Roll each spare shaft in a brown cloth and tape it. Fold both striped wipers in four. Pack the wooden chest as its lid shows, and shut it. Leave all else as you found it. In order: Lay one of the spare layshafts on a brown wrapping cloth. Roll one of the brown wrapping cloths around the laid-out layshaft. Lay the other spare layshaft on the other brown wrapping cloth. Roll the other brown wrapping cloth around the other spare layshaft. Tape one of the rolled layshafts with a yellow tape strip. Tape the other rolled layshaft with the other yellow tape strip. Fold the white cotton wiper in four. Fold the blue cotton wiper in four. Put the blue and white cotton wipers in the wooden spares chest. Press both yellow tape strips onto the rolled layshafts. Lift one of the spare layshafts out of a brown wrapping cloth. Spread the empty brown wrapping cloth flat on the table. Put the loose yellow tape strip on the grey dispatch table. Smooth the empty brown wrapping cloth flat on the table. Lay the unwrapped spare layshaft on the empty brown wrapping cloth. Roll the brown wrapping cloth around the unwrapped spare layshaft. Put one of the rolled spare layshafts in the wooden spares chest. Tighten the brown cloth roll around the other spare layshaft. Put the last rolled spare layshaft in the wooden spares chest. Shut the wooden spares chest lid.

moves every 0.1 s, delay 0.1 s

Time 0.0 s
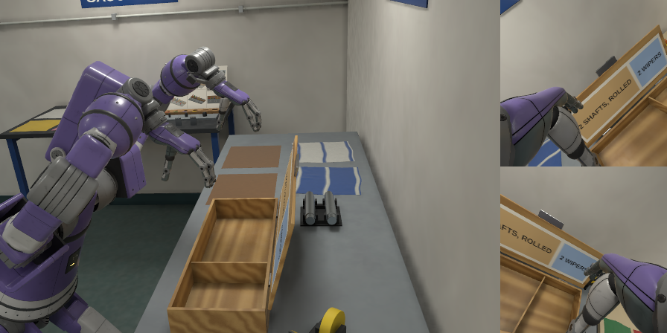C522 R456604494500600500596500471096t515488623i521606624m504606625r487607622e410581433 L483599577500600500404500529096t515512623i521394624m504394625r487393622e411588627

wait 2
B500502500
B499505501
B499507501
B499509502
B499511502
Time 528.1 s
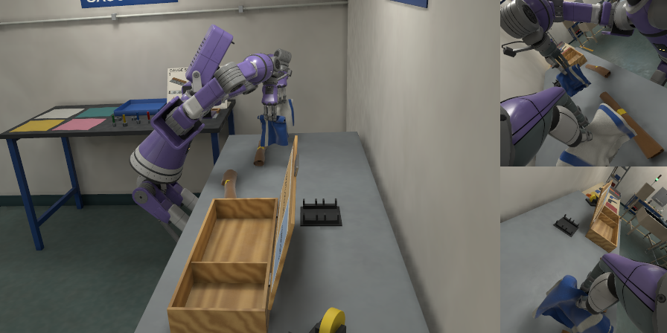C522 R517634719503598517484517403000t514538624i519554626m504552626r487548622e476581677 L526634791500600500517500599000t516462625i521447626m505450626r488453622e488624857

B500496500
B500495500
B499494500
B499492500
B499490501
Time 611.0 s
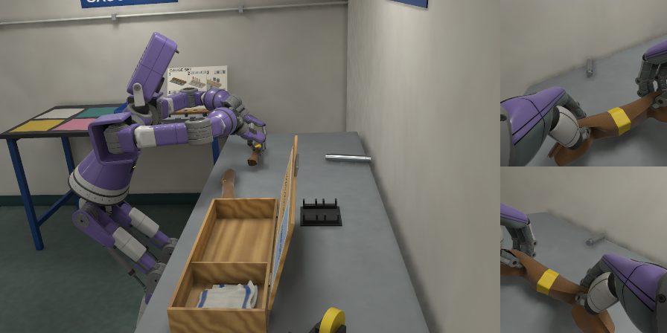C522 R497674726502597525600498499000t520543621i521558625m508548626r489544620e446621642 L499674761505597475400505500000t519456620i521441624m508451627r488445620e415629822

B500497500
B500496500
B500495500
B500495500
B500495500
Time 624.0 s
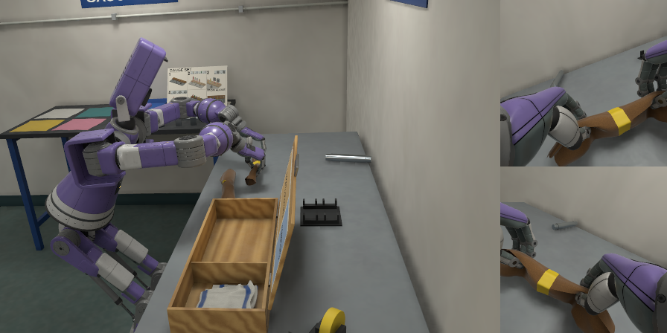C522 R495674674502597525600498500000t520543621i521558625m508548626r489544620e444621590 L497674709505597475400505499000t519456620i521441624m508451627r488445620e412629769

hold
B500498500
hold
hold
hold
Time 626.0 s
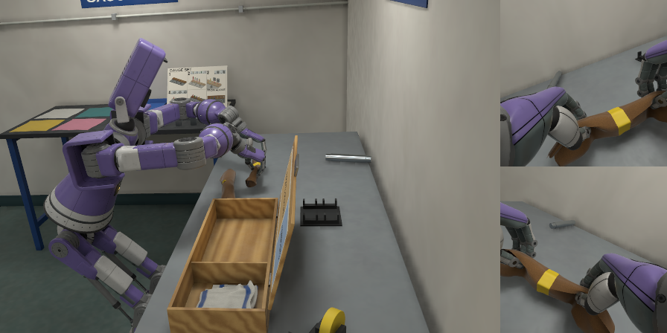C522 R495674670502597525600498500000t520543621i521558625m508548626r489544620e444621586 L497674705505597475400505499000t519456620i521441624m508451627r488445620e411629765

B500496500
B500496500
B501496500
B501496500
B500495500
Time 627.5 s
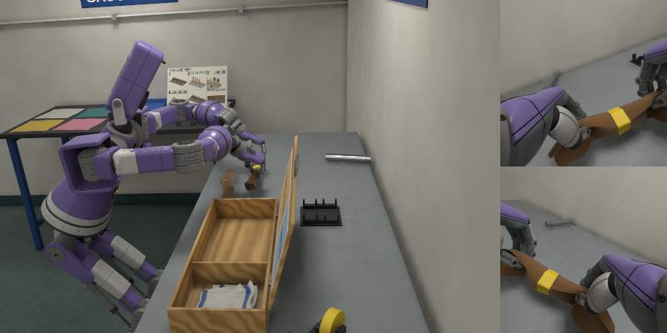C522 R494674662502597525600498500000t520543621i521558625m508548626r489544620e444621579 L496674697505597475400505499000t519456620i521441624m508451627r488445620e411629758

B500494500
B501494500
B501495500
B500495500
B500495500
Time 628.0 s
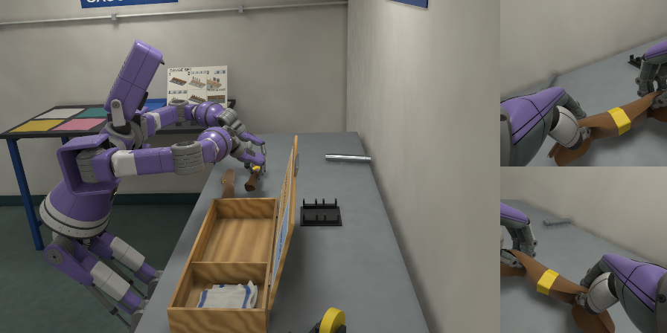C522 R494674659502597525600498500000t520543621i521558625m508548626r489544620e444621576 L496674694505597475400505499000t519456620i521441624m508451627r488445620e411629755

B500495500
B501495500
B500495500
B500496500
B500496500
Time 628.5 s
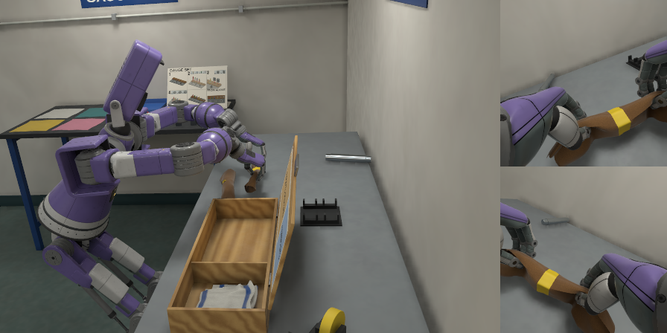C522 R494674657502597525600498500000t520543621i521558625m508548626r489544620e443621573 L496674692505597475400505499000t519456620i521441624m508451627r488445620e411629752

B501497500
B501497500
B500497500
B500497500
B500498500
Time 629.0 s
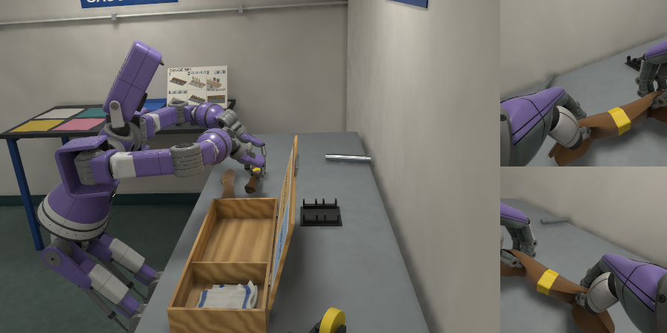C522 R494674655502597525600498500000t520543621i521558625m508548626r489544620e443621571 L496674690505597475400505499000t519456620i521441624m508451627r488445620e411629751

B500498500
hold
B500499500
hold
hold
B500498501
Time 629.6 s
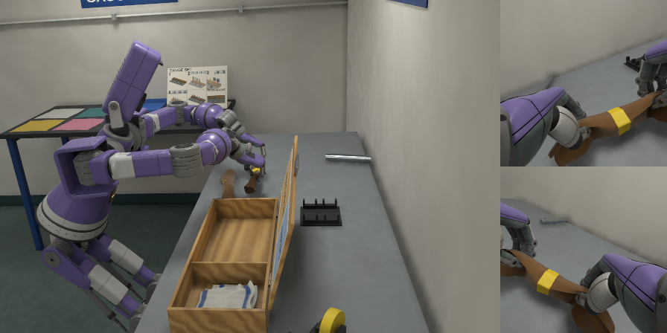C522 R494674654502597525600498500000t520543621i521558625m508548626r489544620e443621571 L496674690505597475400505499000t519456620i521441624m508451627r488445620e411629750

B500496501
B500494500
B501495500
hold
B500499500
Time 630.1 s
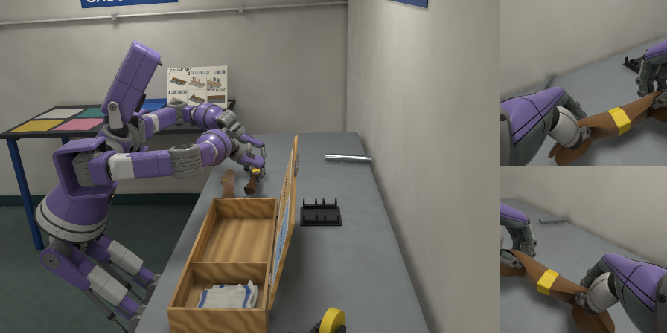C522 R494674652502597525600498500000t520543621i521558625m508548626r489544620e443621569 L496674687505597475400505499000t519456620i521441624m508451627r488445620e410629748

B500499500
B500498500
B500497500
B500496500
B500496500
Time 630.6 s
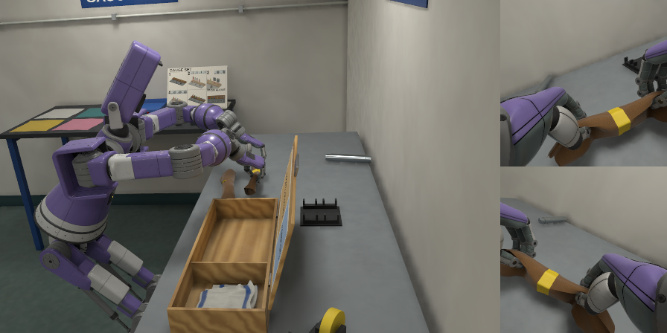C522 R494674652502597525600498500000t520543621i521558625m508548626r489544620e443621568 L496674687505597475400505499000t519456620i521441624m508451627r488445620e410629747

B500495500
B501495500
B501495500
B500495500
B500494500
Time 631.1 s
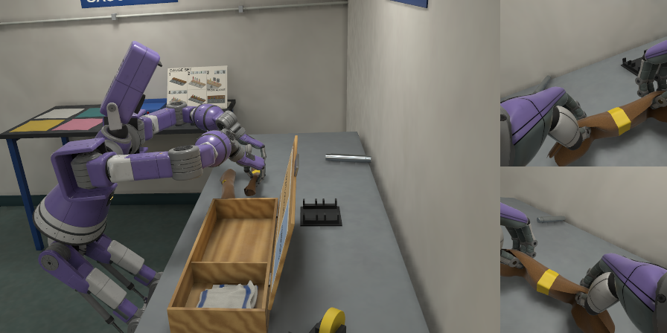C522 R494674649502597525600498500000t520543621i521558625m508548626r489544620e443621566 L496674684505597475400505499000t519456620i521441624m508451627r488445620e410629745

B500494500
B500495500
B500496500
B501497500
B501497500
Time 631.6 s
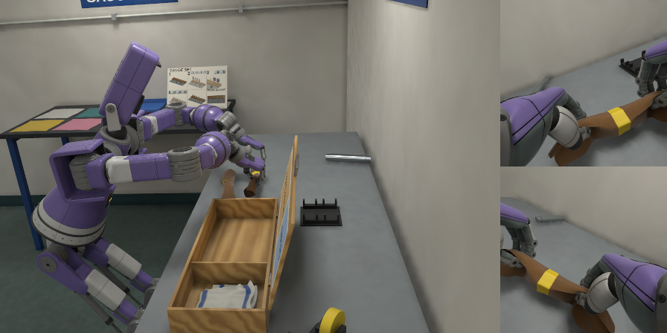C522 R494674647502597525600498500000t520543621i521558625m508548626r489544620e443621563 L495674682505597475400505499000t519456620i521441624m508451627r488445620e410629742

hold
B500498500
hold
hold
hold
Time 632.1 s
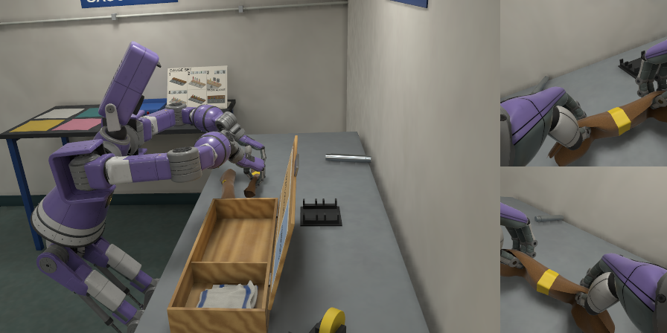C522 R494674646502597525600498500000t520543621i521558625m508548626r489544620e443621562 L495674681505597475400505499000t519456620i521441624m508451627r488445620e410629741

hold
R500497500 L500498500
L500498500
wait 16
R499498498 L499497498500500501500
R498495497500500501500 L498494496500501502500
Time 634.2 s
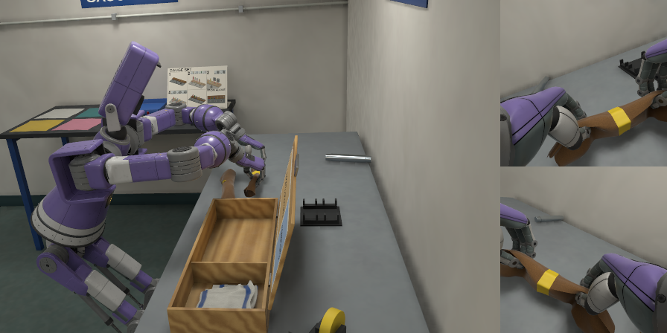C522 R494673646502597525600498500000t520543621i521558625m508548626r489544620e443621561 L495674681505597475400504499000t519456620i521441624m508451627r488445620e410629741

R498490495500501502500 L497490493500501502500
R497486493500502503500 L497487492500501503500
R496483491501502504500 L496484489500502504500
R496482489501501504500 L496482487500502505500
R496481489500501504500 L495480487500502505500
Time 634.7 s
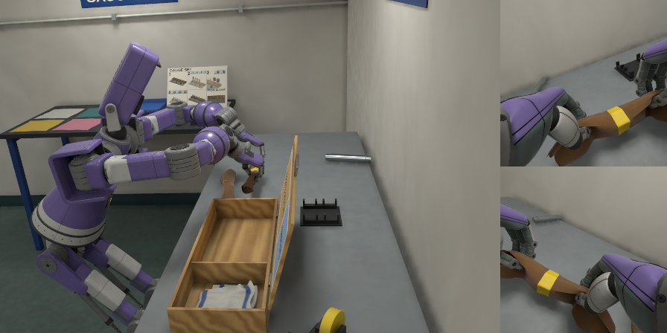C522 R492668643498597526600502498000t520543621i521558625m508548626r489544620e442618559 L494669677500597475400500501000t519456620i521441624m508451627r488445620e413628739

R495482490500502504500 L495481487500502505500
R495483492500501504500 L496483489500502505500
R496484492500501503500 L496486490500502504500
R498489493500501503500 L497489493500501503500
R498492495 L498492494500501502500
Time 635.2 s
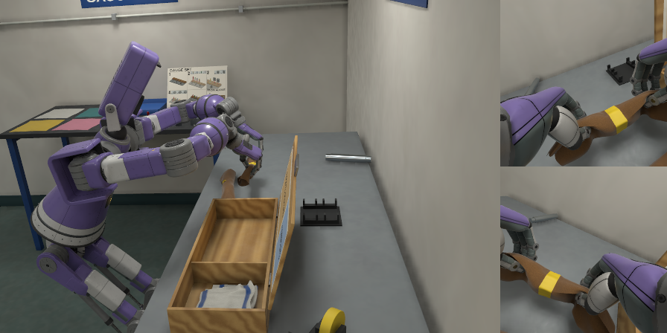C522 R490659638493596526600509496000t520543621i521558625m508548626r489544620e441613555 L492659671491596475400492504000t519456620i521441624m508451627r488445620e418625736

R499496498 L499495497
L500498499
hold
hold
hold
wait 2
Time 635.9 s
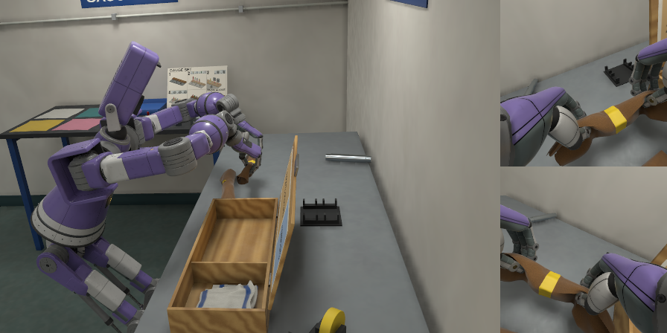C522 R489657636491596526599510496000t520543621i521558625m508548626r489544620e440612554 L491657669489596475401490505000t519456620i521441624m508451627r488445620e420624735

hold
B500501500
hold
B500502500
hold
B500502500
B500503500
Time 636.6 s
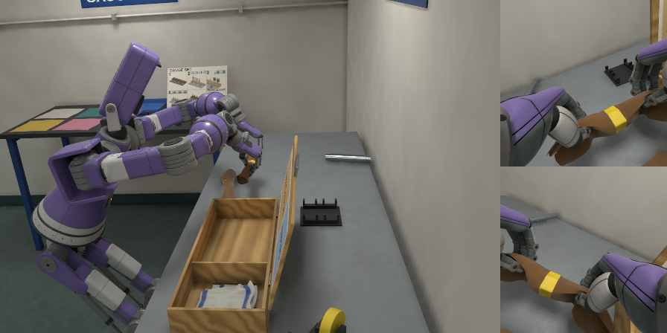C522 R490657637491596526599510496000t520543621i521558625m508548626r489544620e440612555 L491657670489596475401490505000t519456620i521441624m508451627r488445620e420624736

B500503500
B499503500
B499503500
B500504500
B500504500
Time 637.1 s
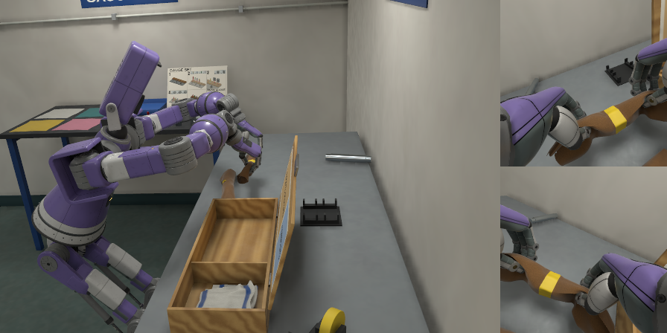C522 R489657639491596526599510496000t520543621i521558625m508548626r489544620e440612557 L491657672489596475401490505000t519456620i521441624m508451627r488445620e420624738

B500505500
B499505500
B500505500
B500505500
B500505500
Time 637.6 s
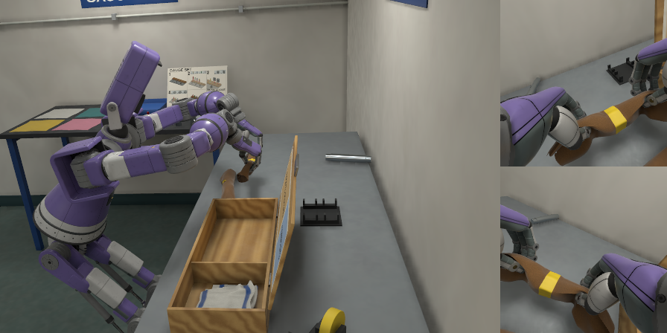C522 R490657641491596526599510496000t520543621i521558625m508548626r489544620e440612559 L491657674489596475401490505000t519456620i521441624m508451627r488445620e420624740

B499505500
B499505500
B499506500
B500506500
B500506500
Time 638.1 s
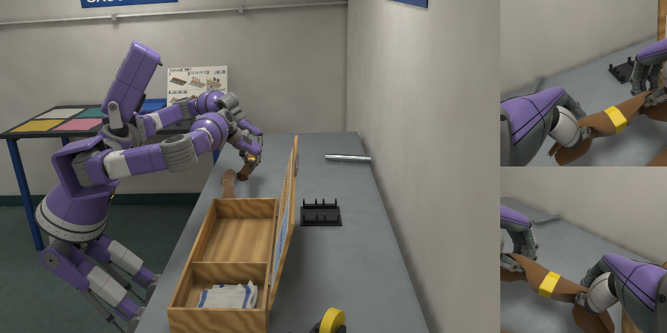C522 R490657644491596526599510496000t520543621i521558625m508548626r489544620e440612562 L491657677489596475401490505000t519456620i521441624m508451627r488445620e420624743

B500506500
B500506500
B500506500
B499505500
B499505500
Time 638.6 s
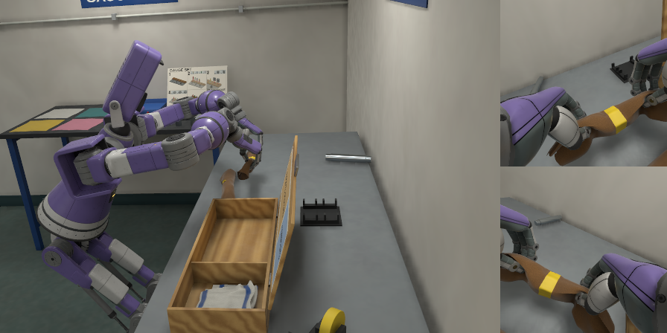C522 R490657647491596526599510496000t520543621i521558625m508548626r489544620e441612565 L492657680489596475401490505000t519456620i521441624m508451627r488445620e420624746

B499505500
B500506500
B500506500
B500505500
B500504500
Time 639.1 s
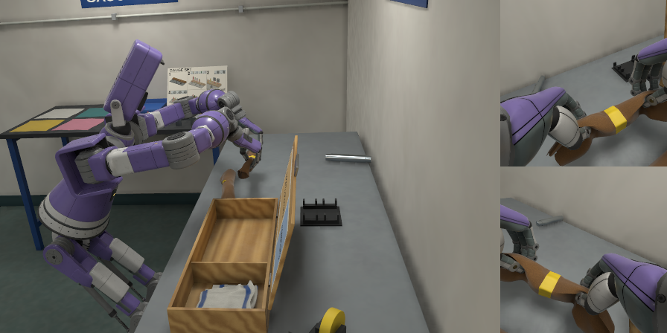C522 R490657650491596526599510496000t520543621i521558625m508548626r489544620e441612568 L492657683489596475401490505000t519456620i521441624m508451627r488445620e420624749

B500504500
B499504500
B499504500
B500504500
B500504500
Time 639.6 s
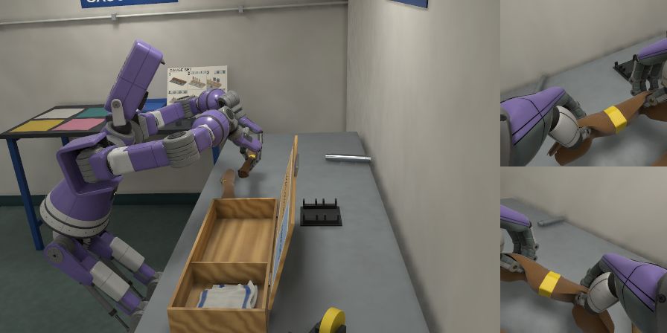C522 R490657652491596526599510496000t520543621i521558625m508548626r489544620e441612570 L491657685489596475401490505000t519456620i521441624m508451627r488445620e420624751

B500503500
B500503500
hold
B500502499
hold
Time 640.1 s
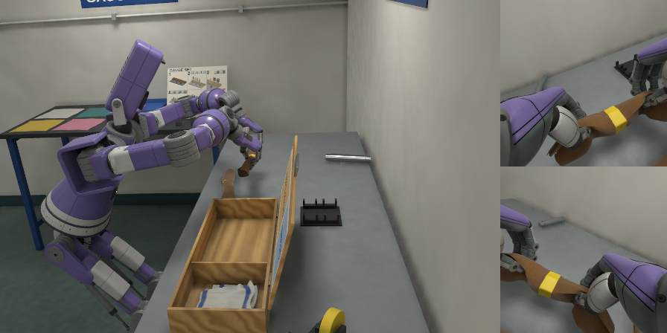C522 R490657653491596526599510496000t520543621i521558625m508548626r489544620e441612571 L492657686489596475401490505000t519456620i521441624m508451627r488445620e420624752

B499502500
hold
hold
hold
hold
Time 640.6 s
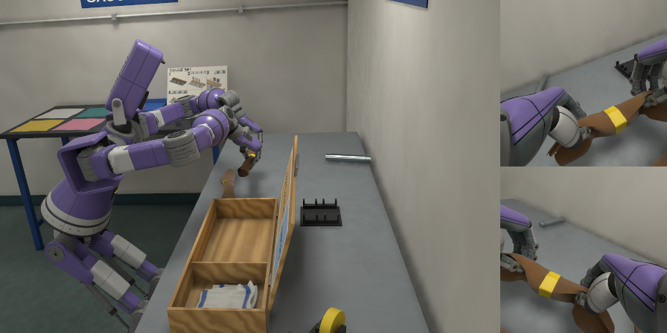C522 R490657654491596526599510496000t520543621i521558625m508548626r489544620e441612572 L491657687489596475401490505000t519456620i521441624m508451627r488445620e420624753

B501501500
hold
B500502500
hold
B499502500
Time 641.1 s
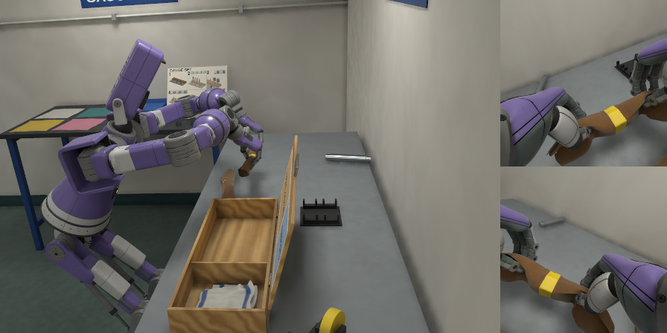C522 R490657654491596526599510496000t520543621i521558625m508548626r489544620e441612572 L492657687489596475401490505000t519456620i521441624m508451627r488445620e420624753

B500503500
B500503500
B500503500
B500504500
B500504500
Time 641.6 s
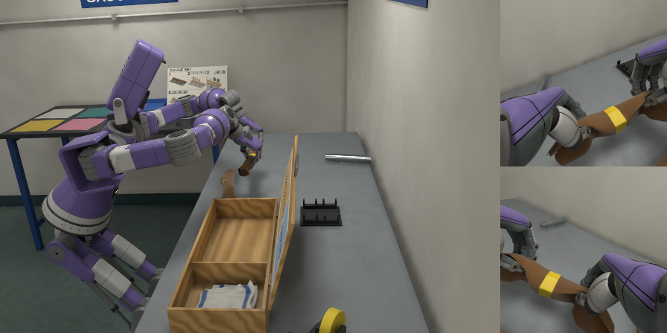C522 R490657656491596526599510496000t520543621i521558625m508548626r489544620e441612574 L492657689489596475401490505000t519456620i521441624m508451627r488445620e420624755

B499504500
B499504500
B500505500
B500505500
B500505500
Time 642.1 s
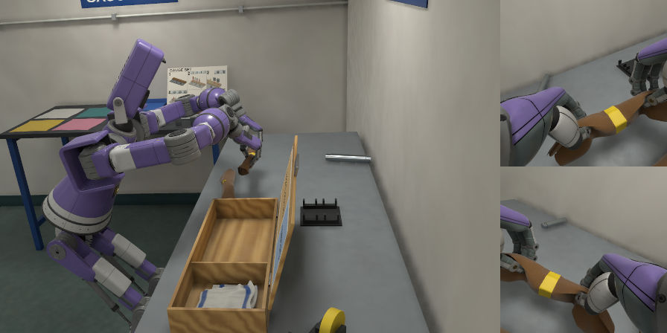C522 R490657658491596526599510496000t520543621i521558625m508548626r489544620e441612576 L492657691489596475401490505000t519456620i521441624m508451627r488445620e420624757

B499505500
B499506500
B500506500
B500505500
B500505500
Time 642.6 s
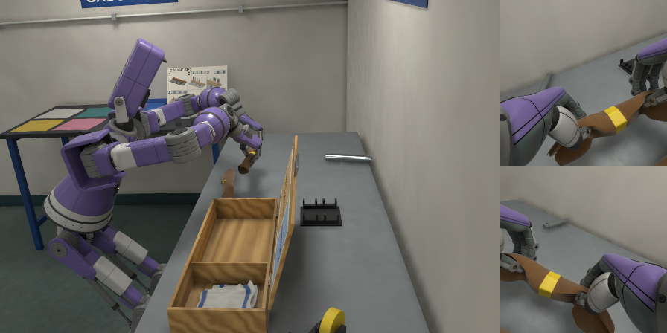C522 R490657661491596526599510496000t520543621i521558625m508548626r489544620e441612579 L492657694489596475401490505000t519456620i521441624m508451627r488445620e420624760

B499506500
B499506500
B500506500
B500506500
B500506500
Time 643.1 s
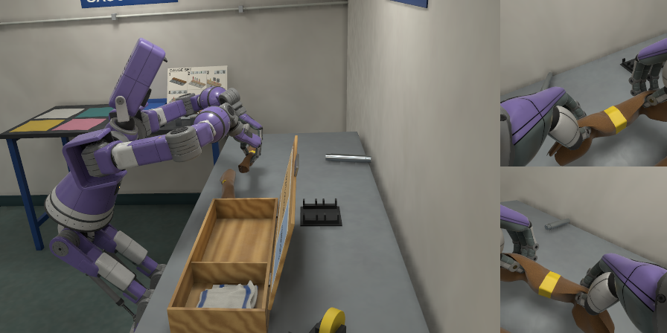C522 R490657664491596526599510496000t520543621i521558625m508548626r489544620e441612582 L492657697489596475401490505000t519456620i521441624m508451627r488445620e420624763

B499505500
B499505500
B500505500
B500505499
B500505500
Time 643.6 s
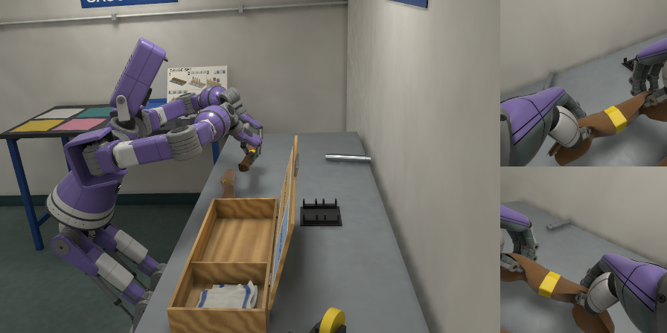C522 R490657667491596526599510496000t520543621i521558625m508548626r489544620e441612584 L492657700489596475401490505000t519456620i521441624m508451627r488445620e420624765

B500505500
B500505500
B499504500
B499504500
B500503500
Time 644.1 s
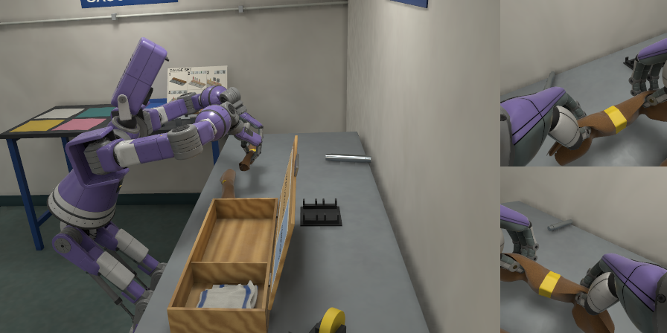C522 R490657669491596526599510495000t520543621i521558625m508548626r489544620e441612587 L492657702489596475401490505000t519456620i521441624m508451627r488445620e421624768

B500503500
B500503500
B500503500
hold
B500502500
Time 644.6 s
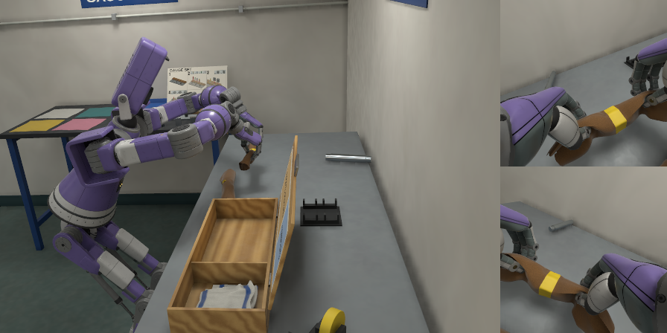C522 R491657671491596526599510495000t520543621i521558625m508548626r489544620e441612588 L492657703489596475401490505000t519456620i521441624m508451627r488445620e421624769

hold
hold
hold
hold
B500501500
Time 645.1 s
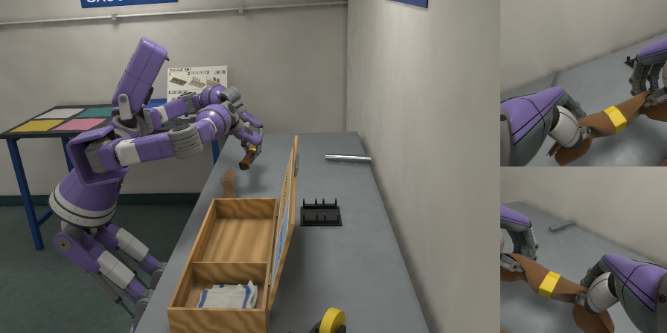C522 R491657671491596526599510495000t520543621i521558625m508548626r489544620e441612589 L492657704489596475401490505000t519456620i521441624m508451627r488445620e421624770

hold
hold
hold
B499501500
hold
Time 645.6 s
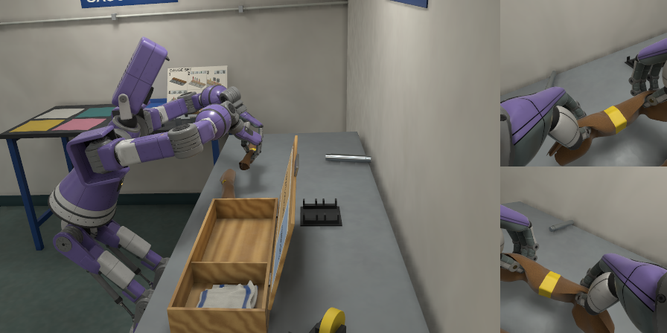C522 R491657671491596526599510495000t520543621i521558625m508548626r489544620e441612589 L492657704489596475401490505000t519456620i521441624m508451627r488445620e421624770

B500502500
B500502500
B500503500
B500503500
B500503500
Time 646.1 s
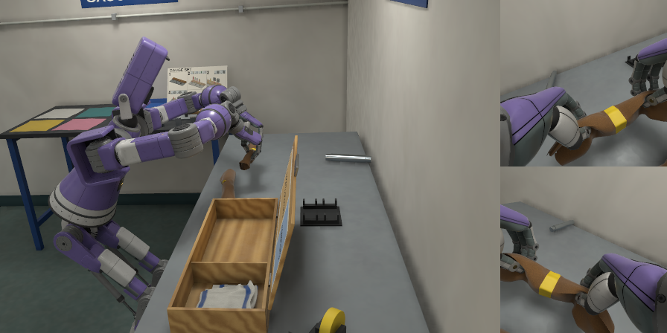C522 R491657672491596526599510495000t520543621i521558625m508548626r489544620e441612591 L492657705489596475401490505000t519456620i521441624m508451627r488445620e421624771

B500503500
B500504500
B500504500
B499504500
B499505500
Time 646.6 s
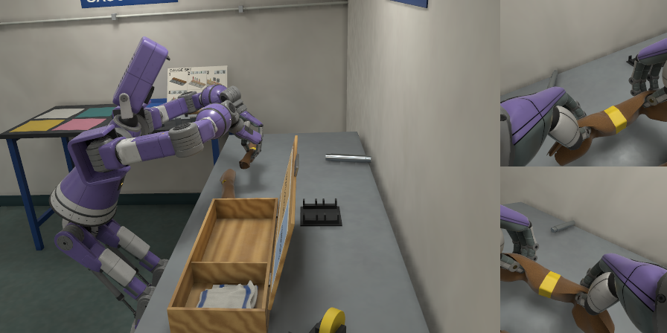C522 R491657674491596526599510495000t520543621i521558625m508548626r489544620e441612592 L492657707489596475401490505000t519456620i521441624m508451627r488445620e421624773

B500505500
B500505500
B500505500
B499505500
B499506500
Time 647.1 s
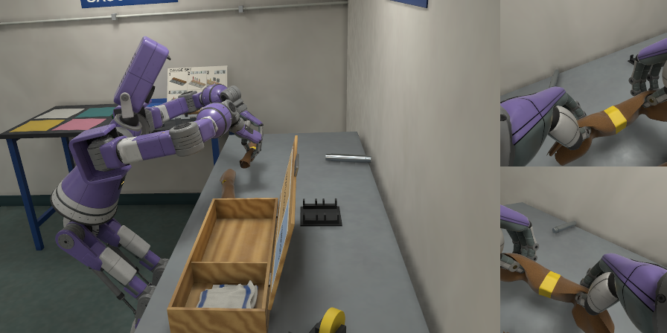C522 R491657677491596526599510495000t520543621i521558625m508548626r489544620e441612594 L493657710489596475401490505000t519456620i521441624m508451627r488445620e421624775

B499506500
B500506500
B500505500
B500505500
B500506500
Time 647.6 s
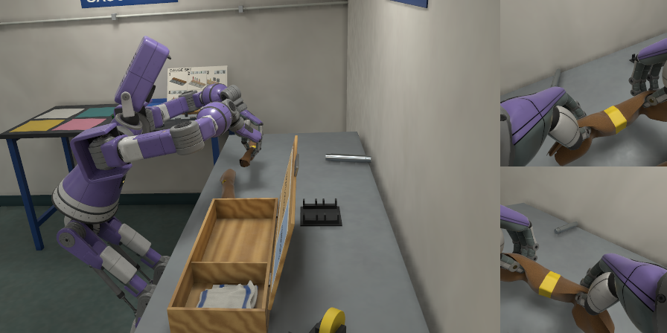C522 R491657680491596526599510495000t520543621i521558625m508548626r489544620e441612597 L493657713489596475401490505000t519456620i521441624m508451627r488445620e421624778

B500506500
B499506500
B499506500
B499506499
B500505499
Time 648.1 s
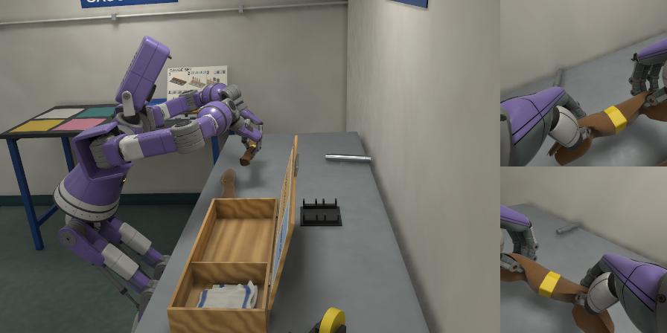C522 R491657683491596526599510495000t520543621i521558625m508548626r489544620e442612600 L492657716489596475401490505000t519456620i521441624m508451627r488445620e421624781

B500505500
B500505501
B500505500
B500505500
B499504500
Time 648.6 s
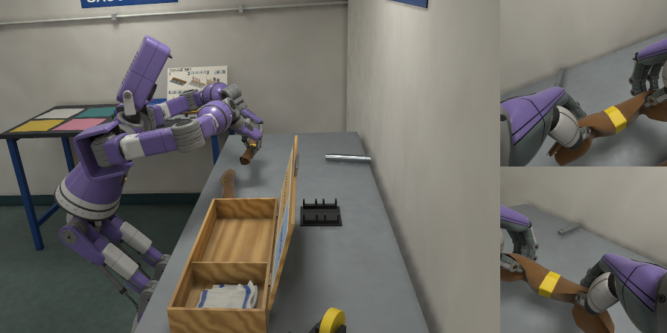C522 R491657685491596526599510495000t520543621i521558625m508548626r489544620e442612603 L493657718489596475401490505000t519456620i521441624m508451627r488445620e421624784

B499504500
B500504500
B500504500
B500503500
B500503500
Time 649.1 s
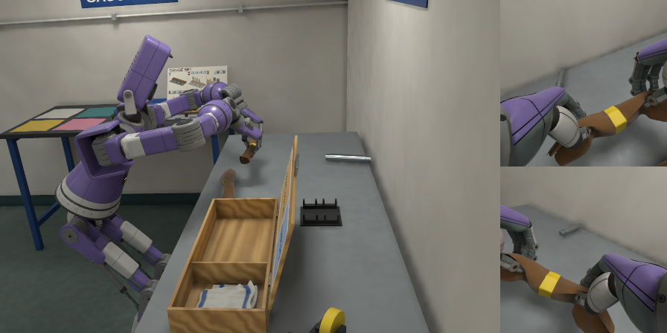C522 R491657687491596526599510495000t520543621i521558625m508548626r489544620e442612605 L493657720489596475401490505000t519456620i521441624m508451627r488445620e421624786

hold
B500502500
hold
B500502500
hold
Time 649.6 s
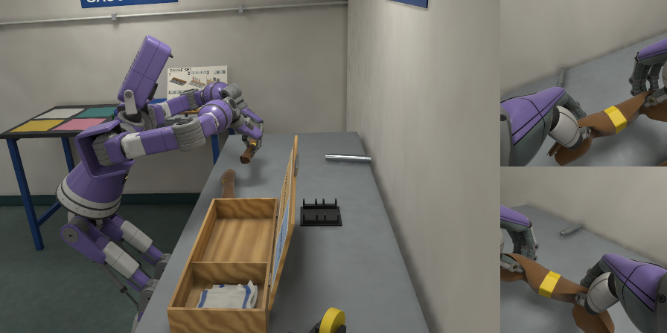C522 R491657688491596526599510495000t520543621i521558625m508548626r489544620e442612606 L493657721489596475401490505000t519456620i521441624m508451627r488445620e422624787

hold
hold
B499501500
hold
hold
